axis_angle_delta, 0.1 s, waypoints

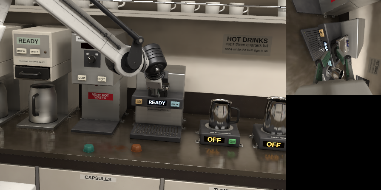R 598 -480 205, 80 0 -60, 60 0 80, 24. Camera -783 -605 534, 96 12 -24, 14 -99 4

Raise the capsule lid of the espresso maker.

position: 0.2 0.0 2.5; rotation: 0.55 0.28 -0.79 0.6; gripper: 0.8
